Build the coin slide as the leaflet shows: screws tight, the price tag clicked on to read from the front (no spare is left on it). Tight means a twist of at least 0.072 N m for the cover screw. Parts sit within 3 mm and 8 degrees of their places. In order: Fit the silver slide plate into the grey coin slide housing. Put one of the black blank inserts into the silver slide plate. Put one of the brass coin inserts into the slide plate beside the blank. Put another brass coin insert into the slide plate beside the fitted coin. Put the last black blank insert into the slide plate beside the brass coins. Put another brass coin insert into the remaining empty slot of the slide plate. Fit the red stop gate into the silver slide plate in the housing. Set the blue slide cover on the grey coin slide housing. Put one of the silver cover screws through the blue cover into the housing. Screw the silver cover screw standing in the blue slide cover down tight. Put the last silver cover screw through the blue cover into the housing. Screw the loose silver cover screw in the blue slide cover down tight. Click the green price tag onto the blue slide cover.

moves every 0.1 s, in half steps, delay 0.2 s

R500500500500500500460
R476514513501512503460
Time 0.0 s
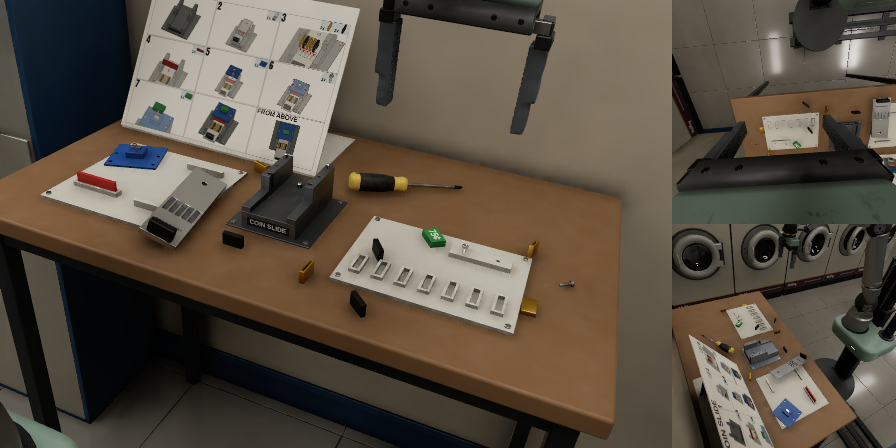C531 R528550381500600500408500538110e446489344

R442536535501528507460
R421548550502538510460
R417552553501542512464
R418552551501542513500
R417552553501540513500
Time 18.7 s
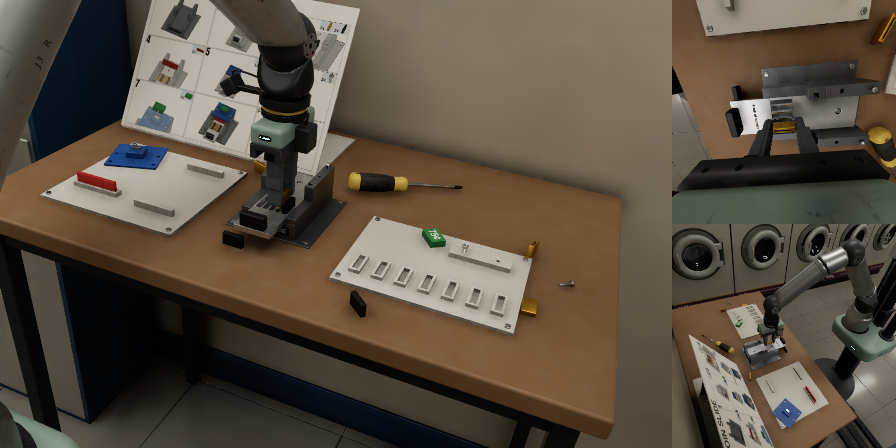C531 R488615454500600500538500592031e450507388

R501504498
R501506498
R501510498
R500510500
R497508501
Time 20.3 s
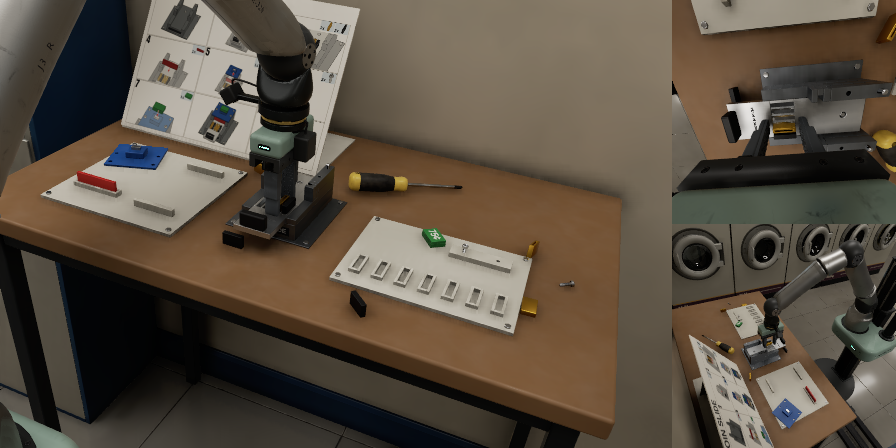C531 R488618453500600500538500592041e450508389

hold
R500468500
R498440505500496500500
R489442534500474500500
R480460570500448500505
R475480590500438500500
R472494597500436500500
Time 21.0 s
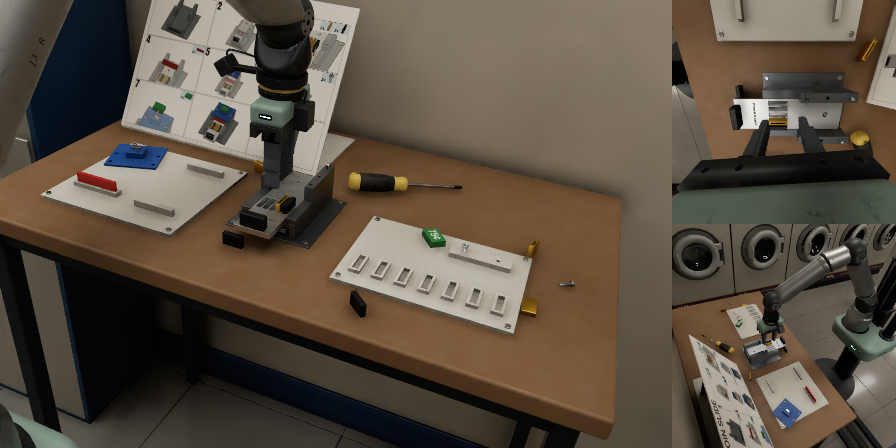C531 R486607459500600500524500597045e449507387

R472508601501436498500
R472516597501436498500
R475528585500440500500
R478542573500444500500
R483554556502448501500
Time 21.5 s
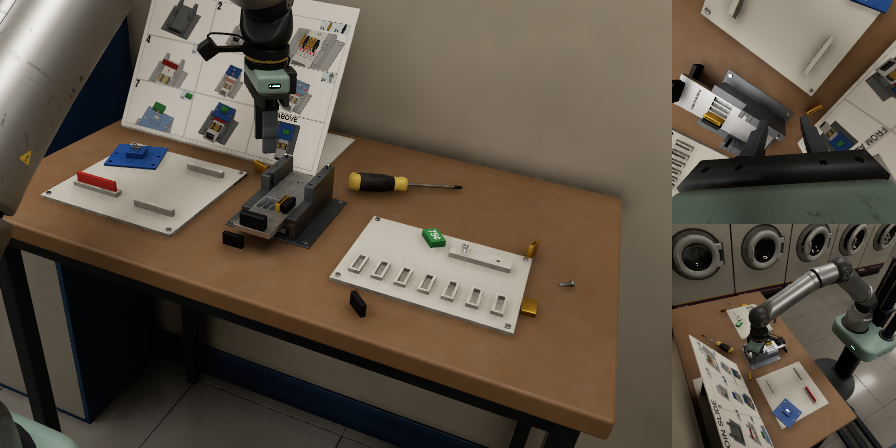C531 R478608485500600500463501593046e451521401

R488556541502458501500
R495536520501476498500
R498512505
hold
R502500501
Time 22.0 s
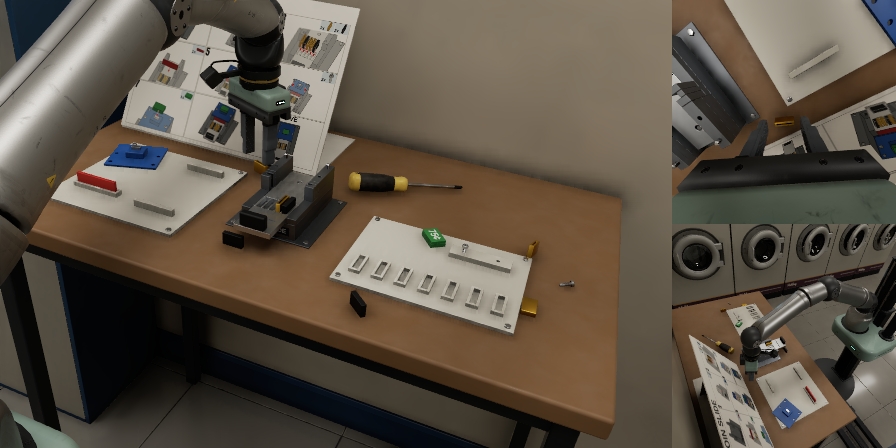C531 R475620497500600499432501573046e453538412

R500502500
R502512501500498500500
R503522503500496500500
R503528503
R502526501
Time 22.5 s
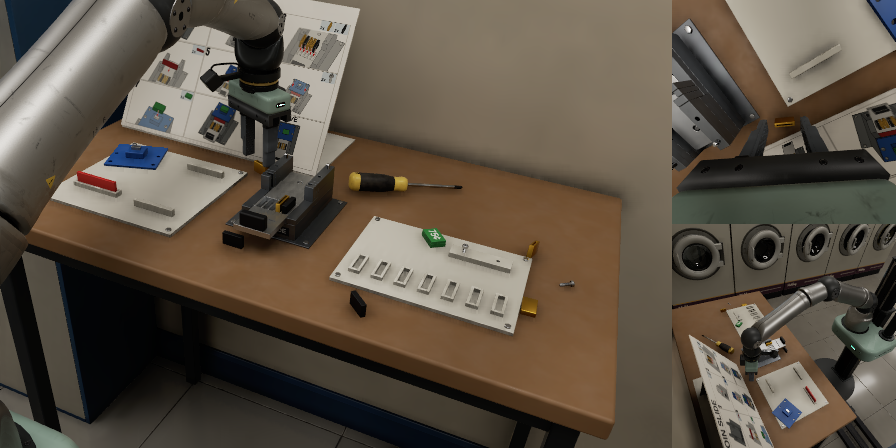C531 R475622497501600500431501573046e453538413

hold
R500504500
R500500500502500501460
R500500500500500500460
R500498500500500500462
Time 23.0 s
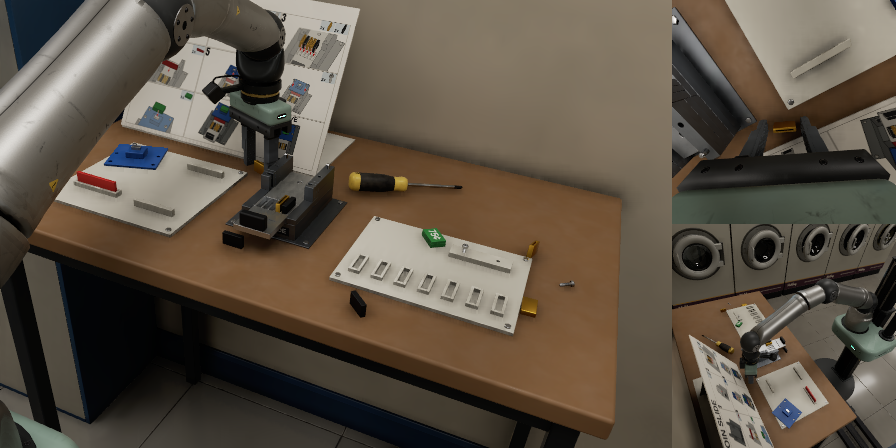C531 R475626497500600500431500572046e453541414

hold
R500500500
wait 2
R500468500
R502438496500502500500
R506428472500520500500
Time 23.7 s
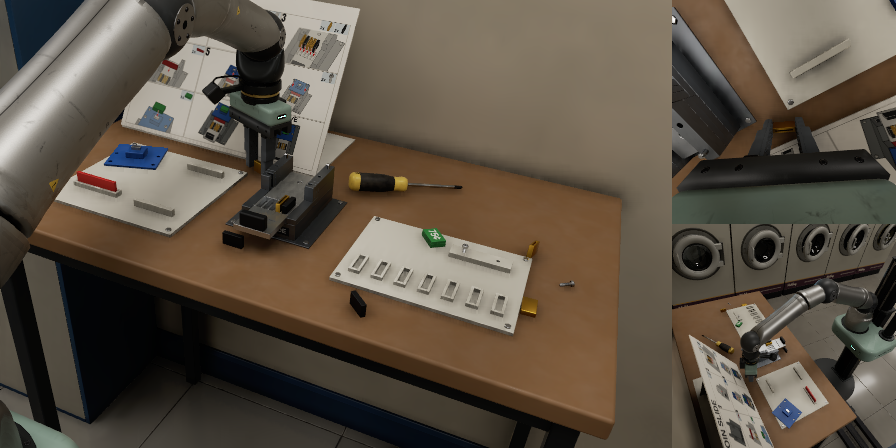C531 R475626497500600500431500572031e454541413

R513434447499540502500
R517440429499550502500
R518450420498552499500
R518458416498552499500
R519464414500552500500
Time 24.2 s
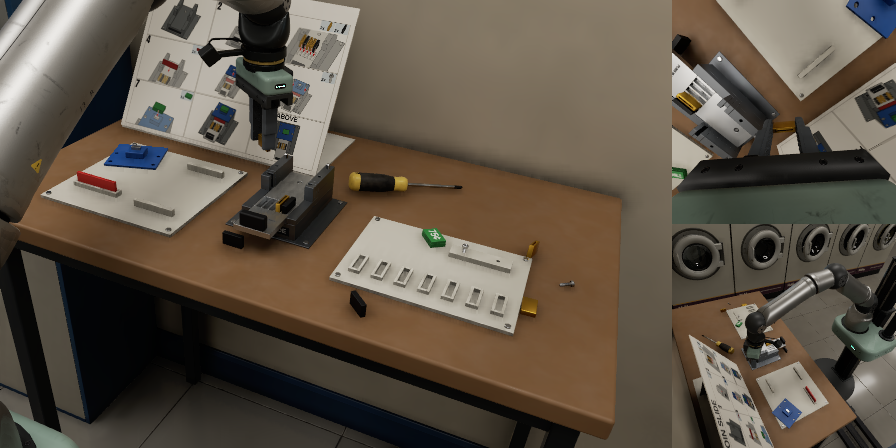C531 R478608487500600501452500588031e452524404

R521482415500556500500
R519502419499560502500e494458451
R514528434499554502500e499476469
R511546450498548499500
R507558466498542499500
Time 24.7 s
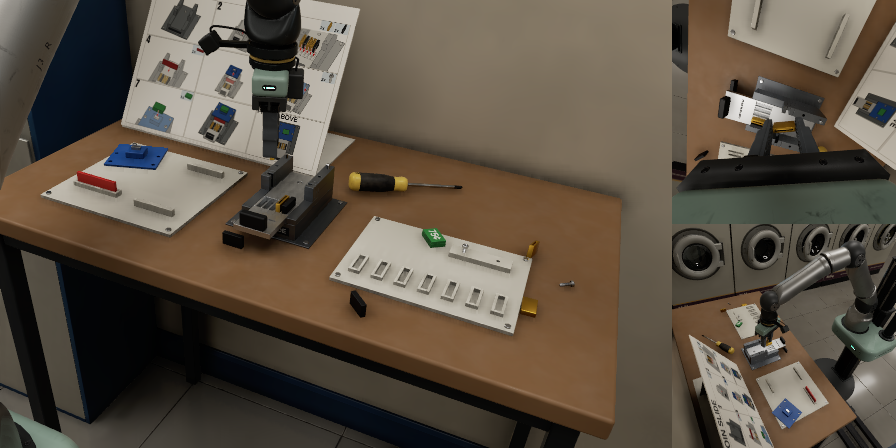C531 R484603462500600501509499600031e449506386

R506558476500534500500
R504536486500520500500
hold
hold
hold
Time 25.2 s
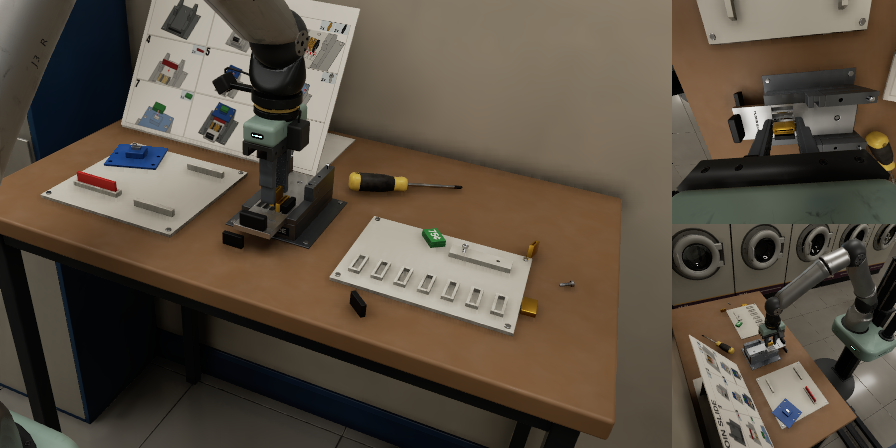C531 R485615454500600500539500592031e448507388

R502504501
R502508501
R500510500
R500508500
R497506501
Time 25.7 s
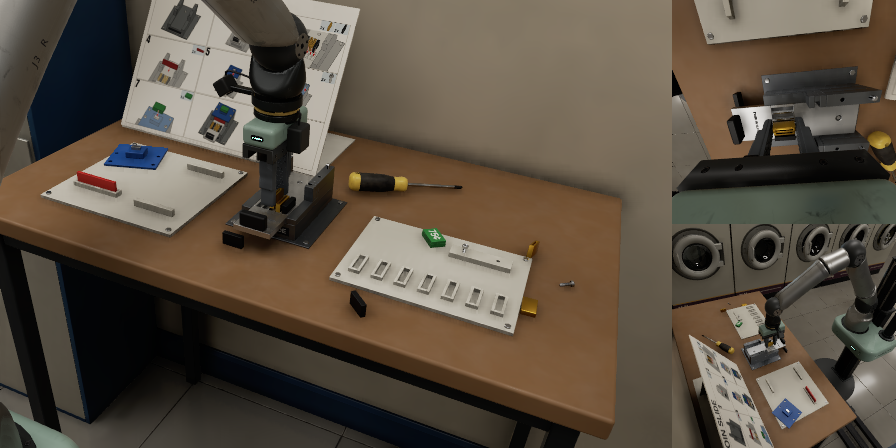C531 R485616455500600500539500592031e449508388

R497506501
R498504499
R500506500
hold
hold
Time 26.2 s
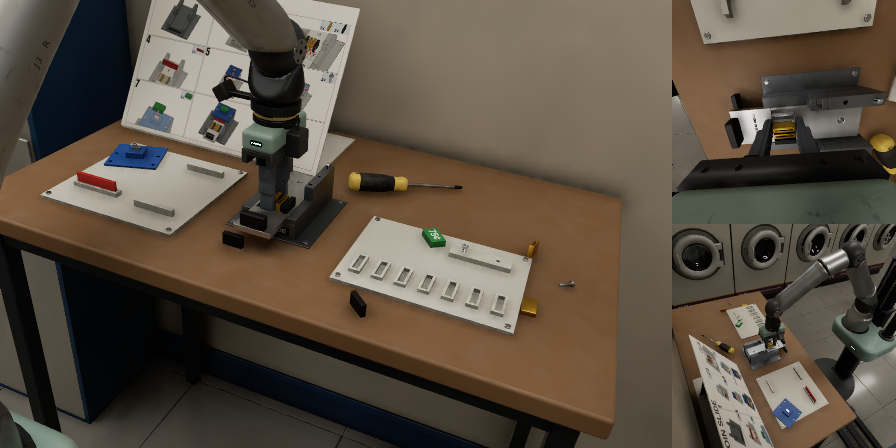C531 R485618454500600500539500592031e449508389

R500502500500500500510
hold
hold
hold
hold
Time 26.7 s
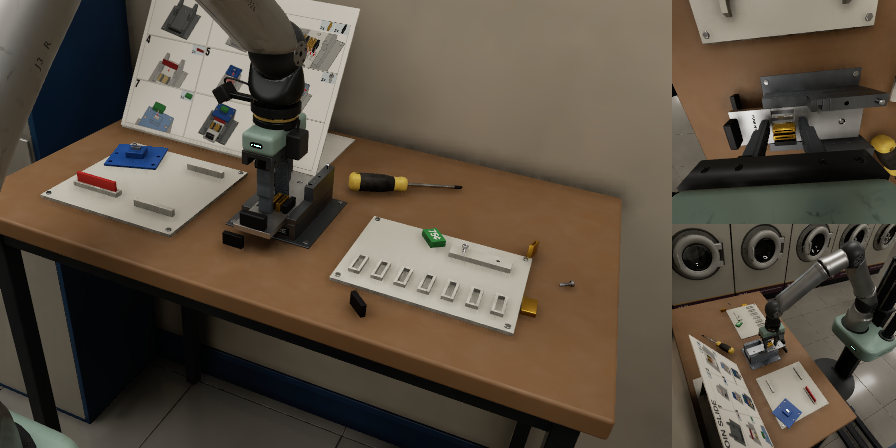C531 R485618455500600500538500592041e449508389

hold
R500468500
R504440495500498500500
R518446469500482500500
R537472442500466500505
R548492427500462500500
R550506424500464500500
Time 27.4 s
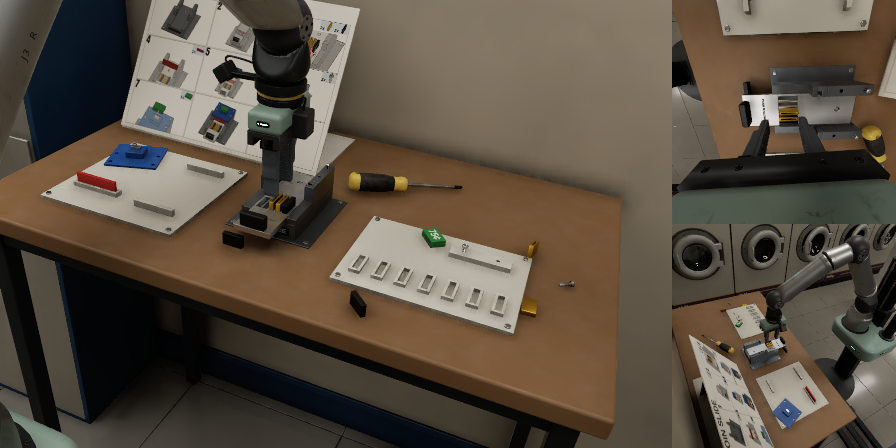C531 R488609450501600500529500596041e448504384

R548514423499464502500
R549516421500466500500
R549516421500466500500
R549516421500464500500
R550520424498462499500
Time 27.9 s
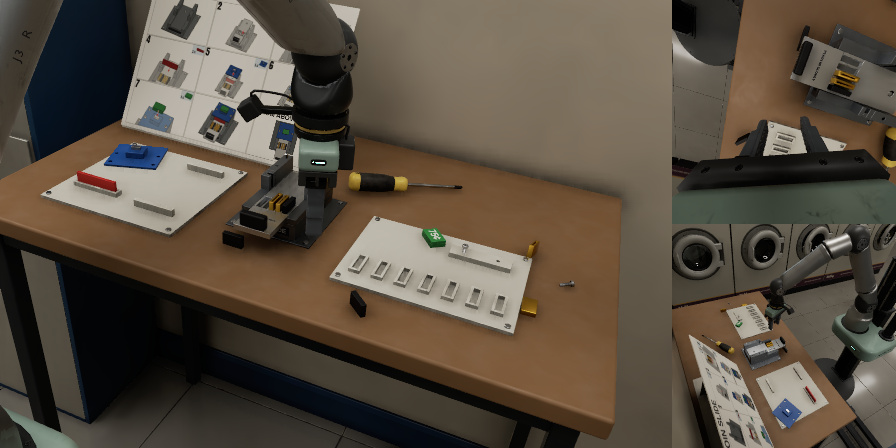C531 R503611426500600500491500600046e455499370

R546524427498460499500
R539532438500468500500
R529534454500480500500
R515522476500490500500
R504508491
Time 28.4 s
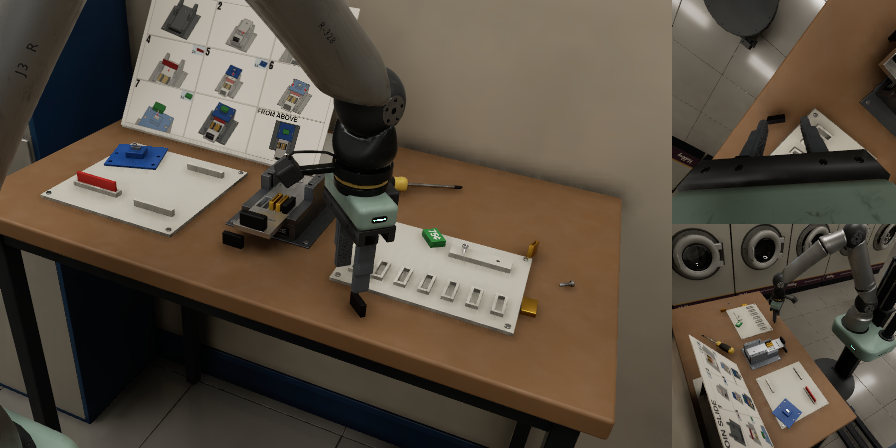C531 R514619408500600500461500592046e463500364

hold
hold
R500510500
R500522500
R499528502498498499500
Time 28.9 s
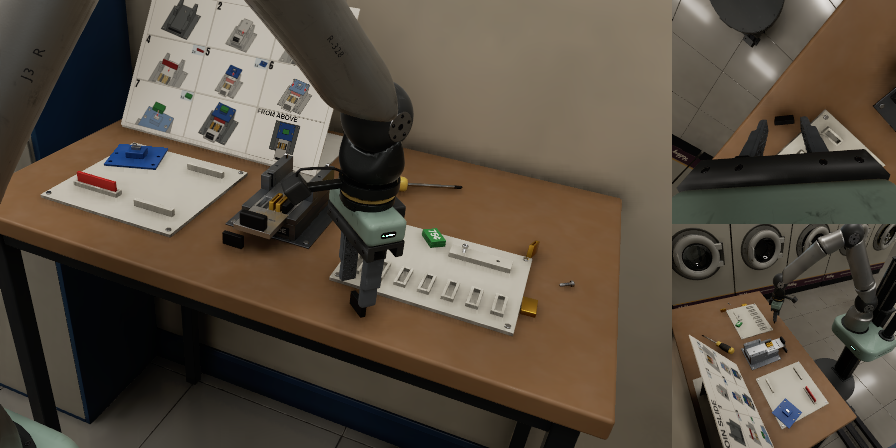C531 R515620407500600500460500592046e464500364

R499524502
R500514500
hold
hold
R499500502502500501460
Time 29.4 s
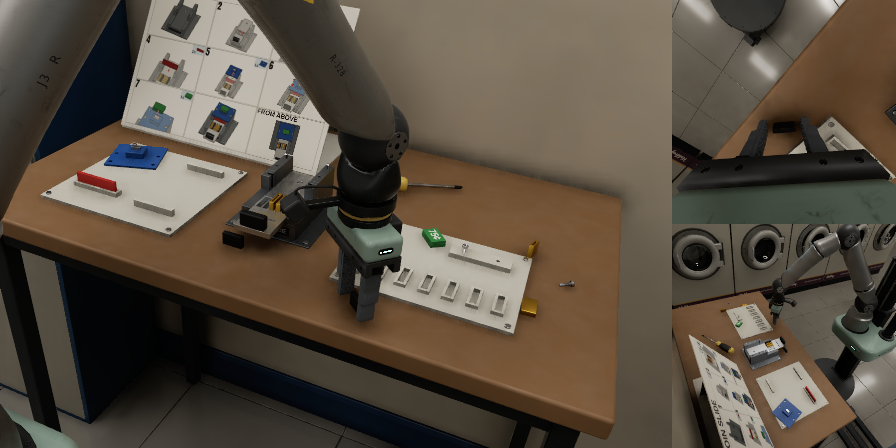C531 R515626407500600500459501591046e466502366

R499500502502500501460
R500500500500500500462
hold
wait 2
R502470501
R498438505500502500500
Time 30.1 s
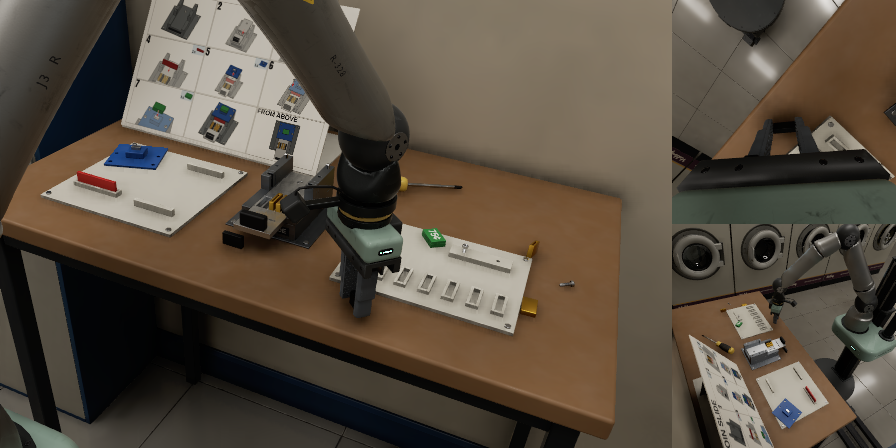C531 R515626407500600500459500591031e466502366

R480430526500512500500
R463440553499524502500
R455452572499530502500
R449462578500530500500
R446468581500530500500e477500522
